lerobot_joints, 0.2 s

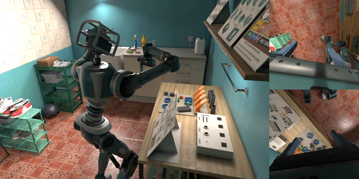R joints 116 38 -92 108 -66 96 -109, 396 -129 350, 0 0 -100, 0 100 0, 110. L joints 147 -11 110 101 35 79 106, 313 474 412, 0 0 -100, 0 -100 0, 110. Torso joints 389. Base. Camera -698 -966 870, 67 60 -43, 66 -75 -3
{"right_j1.pos": 115.8, "right_j2.pos": 37.7, "right_j3.pos": -92.3, "right_j4.pos": 107.7, "right_j5.pos": -66.5, "right_j6.pos": 96.5, "right_j7.pos": -109.0, "right_grip.pos": 100, "left_j1.pos": 147.4, "left_j2.pos": -10.5, "left_j3.pos": 109.5, "left_j4.pos": 100.9, "left_j5.pos": 34.7, "left_j6.pos": 78.9, "left_j7.pos": 105.7, "left_grip.pos": 100, "t1.pos": 389.5, "forward.pos": 0.0, "left.pos": 0.0, "turn_left.pos": 0.0}

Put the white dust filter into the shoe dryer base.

{"right_j1.pos": 115.8, "right_j2.pos": 37.7, "right_j3.pos": -92.3, "right_j4.pos": 107.8, "right_j5.pos": -66.4, "right_j6.pos": 96.5, "right_j7.pos": -108.9, "right_grip.pos": 100, "left_j1.pos": 147.4, "left_j2.pos": -10.5, "left_j3.pos": 109.5, "left_j4.pos": 100.9, "left_j5.pos": 34.7, "left_j6.pos": 78.9, "left_j7.pos": 105.6, "left_grip.pos": 100, "t1.pos": 389.5, "forward.pos": 50.5, "left.pos": 18.4, "turn_left.pos": 5.4}
